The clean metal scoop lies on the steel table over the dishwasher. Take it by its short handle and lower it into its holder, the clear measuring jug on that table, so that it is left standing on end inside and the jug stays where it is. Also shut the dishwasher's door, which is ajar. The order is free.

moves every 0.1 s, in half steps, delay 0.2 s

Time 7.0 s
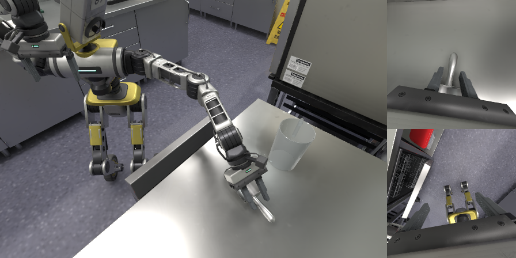C547 R398597391501600500400501496110e337559425 L553658320545569443415514450034e504623419

L507508491
L503504497
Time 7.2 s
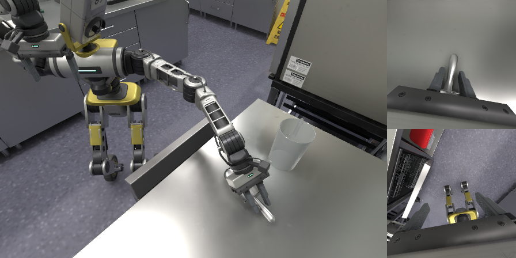C547 R398597391501600500400501496110e337559425 L554660318545569443415514450034e501624416

hold
L502500499
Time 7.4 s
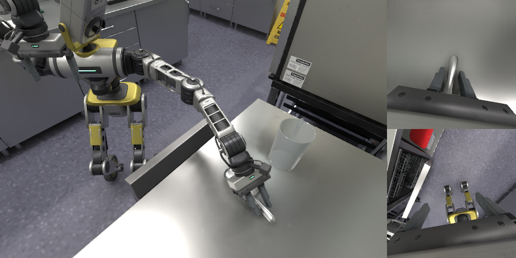C547 R398597391501600500400501496110e337559425 L554660317545569443415514450034e500624415

L500500500500500500467
hold
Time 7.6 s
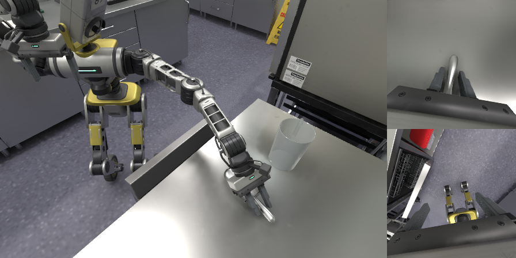C547 R398597391501600500400501496110e337559425 L554660317545569443415514450034e500624414

hold
hold
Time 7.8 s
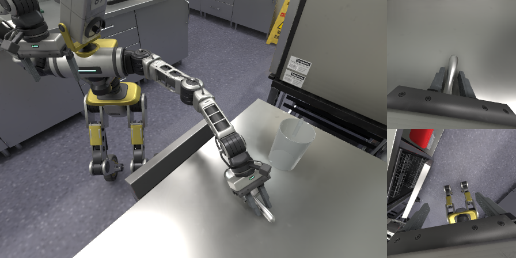C547 R398597391501600500400501496110e337559425 L554660317545569443415514450020e500624415

L499492503
L494478507
L491472508
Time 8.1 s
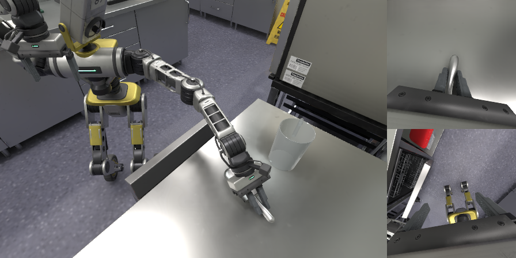C547 R398597391501600500400501496110e337559425 L554660318545569443415514450020e501624415

L489478509
L492488506
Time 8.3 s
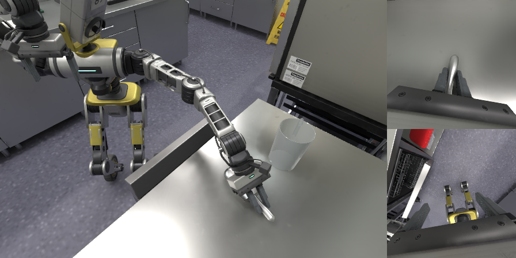C547 R398597391501600500400501496110e337559425 L553657318545569443415514450020e502623417

hold
L498498501
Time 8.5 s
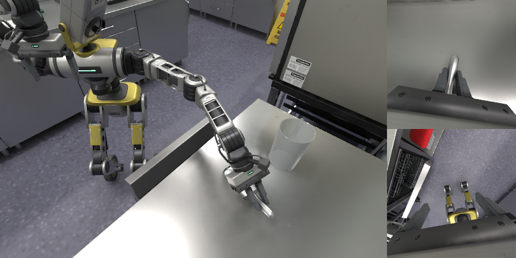C547 R398597391501600500400501496110e337559425 L552655319545569443415514450020e504622418

hold
hold
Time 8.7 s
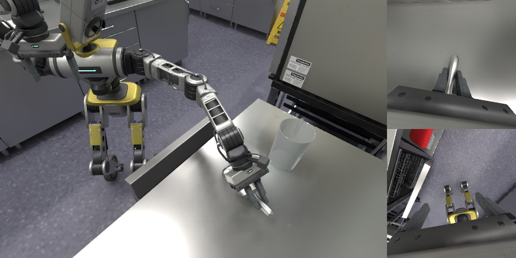C547 R398597391501600500400501496110e337559425 L552655319545569443415514450020e504622419

L487500506502510499500
L474498511501522497500
L465498519504530498500
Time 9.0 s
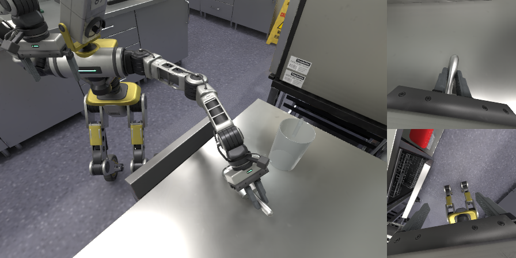C547 R398597391501600500400501496110e337559425 L550655320542569442412515454020e505622420

L458498524506534498500
L452500529506536498500
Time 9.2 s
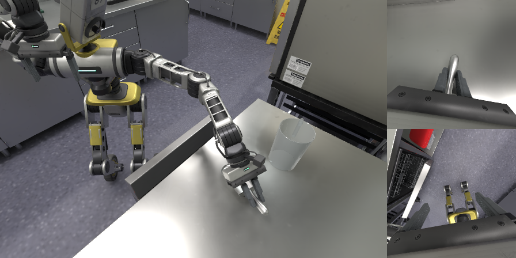C547 R398597391501600500400501496110e337559425 L546655322536570438408516465020e508622425

L450500535506538498500
L451502538506538498500
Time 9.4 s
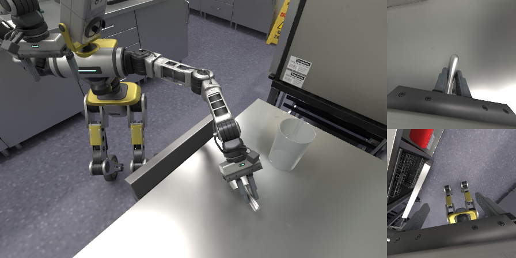C547 R398597391501600500400501496110e337559425 L541655326528570435404518477020e512623431

L451506538506536498500
L454510535504534498500
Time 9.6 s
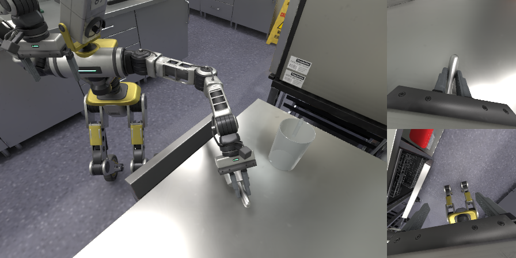C547 R398597391501600500400501496110e337559425 L536655330520571433402519491020e515623436

L459510531504530498500
L468512527504524500500
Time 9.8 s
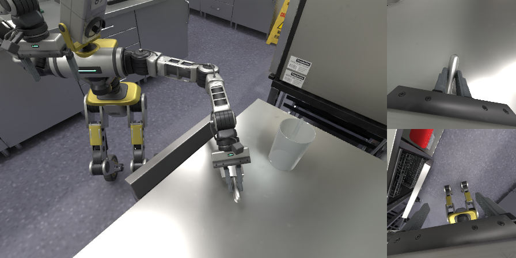C547 R398597391501600500400501496110e337559425 L531656333512572432402520503020e517624441

L477512523503516501500
L486514519500508500500
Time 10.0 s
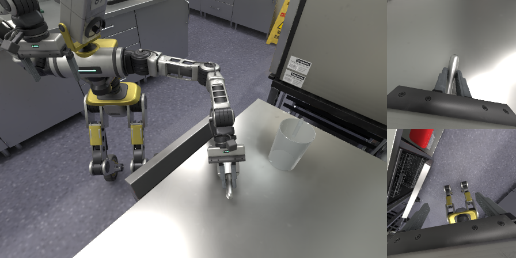C547 R398597391501600500400501496110e337559425 L529657335508573432403520510020e518624444

L493512514500504500500
L499508507
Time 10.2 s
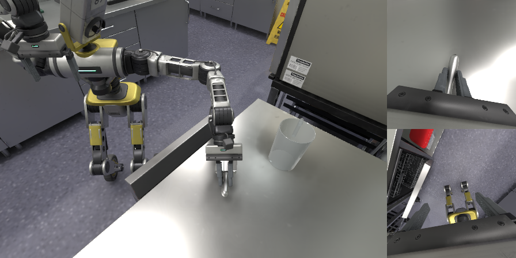C547 R398597391501600500400501496110e337559425 L527659338506573432403520514020e518624447

L501502502500500500514
hold
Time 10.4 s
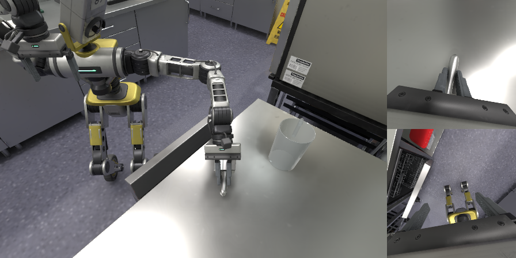C547 R398597391501600500400501496110e337559425 L527660338505573432403520514020e518624448

hold
hold
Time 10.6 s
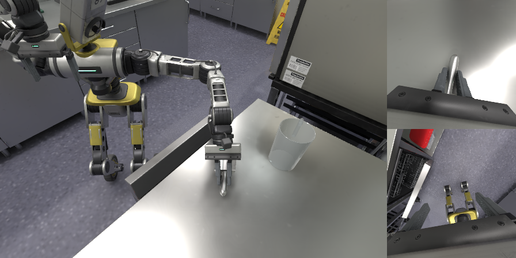C547 R398597391501600500400501496110e337559425 L527660338505573432403520514034e518624448

L500500500502500499508
L499494498509496496500
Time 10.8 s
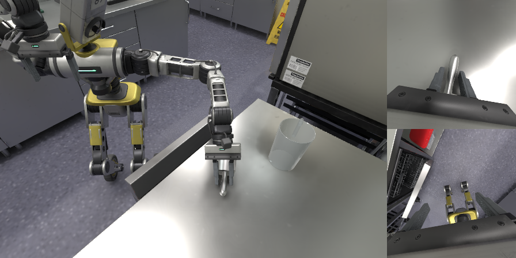C547 R398597391501600500400501496110e337559425 L527660338505573432403520514034e518624448

L498490496516492491508e489486470
L499486494523490488500e485478454
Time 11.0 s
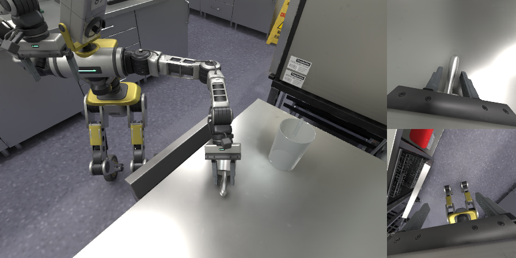C547 R398597391500600500400500496110e337559425 L527659338507575434403521514042e518624446

L499486494529488486500e480480443
L497488493532486484500
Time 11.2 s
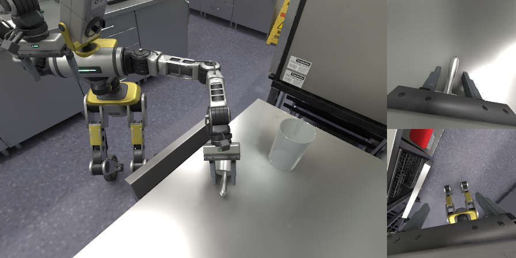C547 R398597391501600500400501496110e336558425 L527657338514581443404525512050e517622442

L496490491532486484500
L495490489530488483500
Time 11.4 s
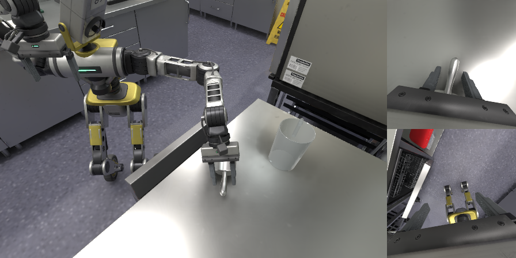C547 R398597391501600500400501496110e336559425 L526657337520585451405528510050e514620435

L495492489530488483500
L494496492530488485500
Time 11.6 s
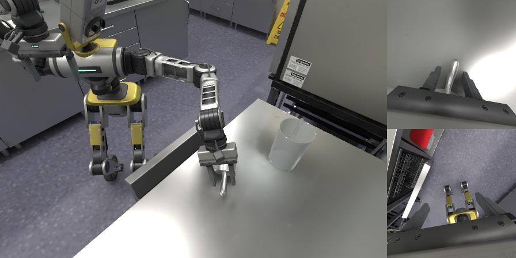C547 R398597391501600500400501496110e336559425 L526655336527588462406533509050e510618428

L495496493529488486500
L497496497523490488500
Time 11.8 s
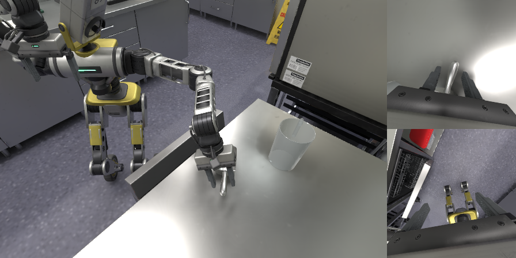C547 R398597391501600500400500496110e336559425 L525655335533590473407537509050e505616421

L497498497518492490500
L499498498512494493500
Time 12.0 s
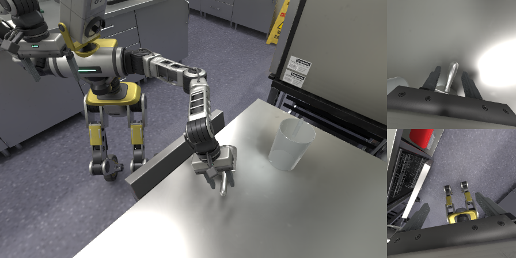C547 R398597391501600500400500496110e336559425 L525654335539591485409541509050e500615415

L499500498508496494500
L500500500
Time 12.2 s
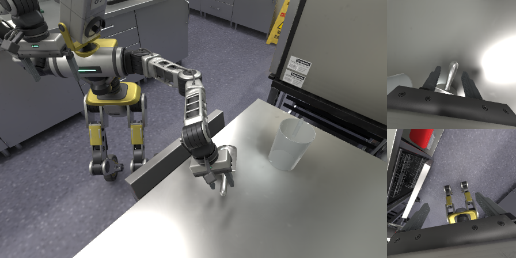C547 R398597391501600500400500496110e336559425 L525654334541590488410542509050e497614412

hold
hold
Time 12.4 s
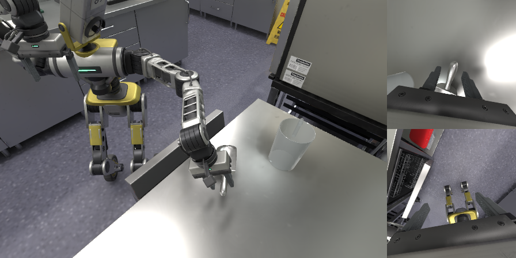C547 R398597391501600500400501496110e336559425 L525654334543590491410543509050e496614411

L506512498503500501494
L509522496505498502488
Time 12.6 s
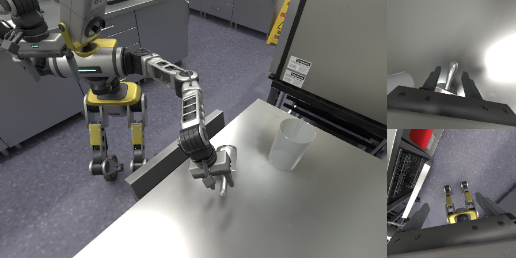C547 R398597391501600500400501496110e336559425 L525654334543590490410543509050e496614411

L510526498
L510522498502500499495
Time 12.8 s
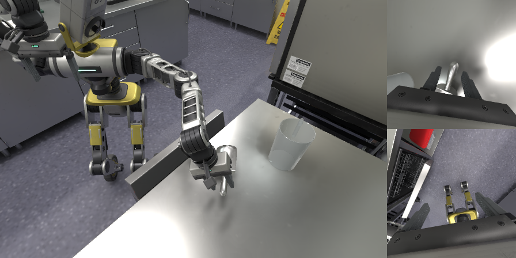C547 R398597391501600500400501496110e336559425 L526657334542591493410542509038e494615409

L511516500
L506514498
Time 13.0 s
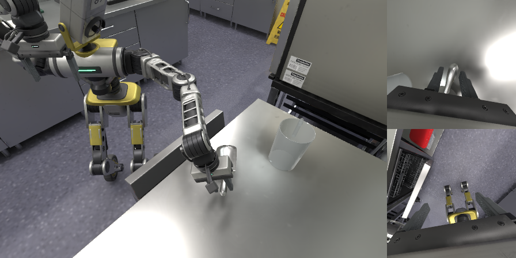C547 R398597391501600500400501496110e336559425 L527659334542590493410543509033e493616409

L504510498
hold
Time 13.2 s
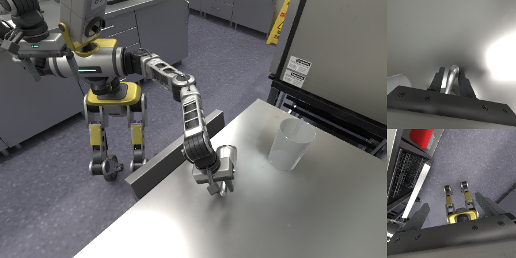C547 R398597391501600500400501496110e336559425 L528660334542590493410543509033e493617408

hold
L500500500500500500467
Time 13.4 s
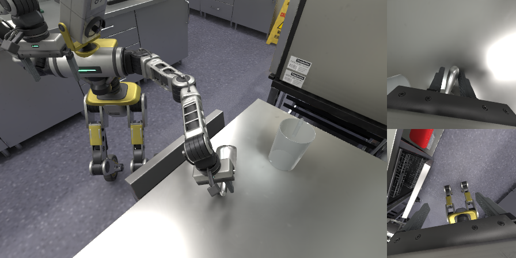C547 R398597391501600500400501496110e336559425 L528661333542590493410543510033e493617408

hold
hold
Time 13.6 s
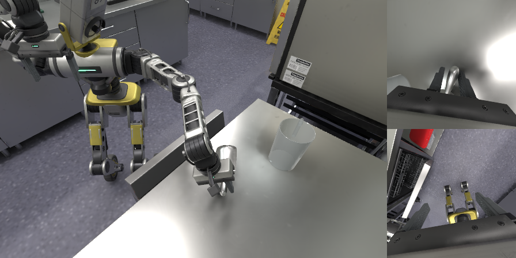C547 R398597391501600500400501496110e336559425 L528661333542590493410543510022e493617408

hold
L500496500
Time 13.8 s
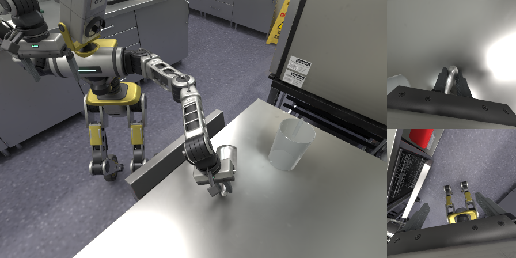C547 R398597391501600500400501496110e336559425 L528661333542590493410543510022e493617408

L499474503
L500448504498500501500
L503430503494500501500
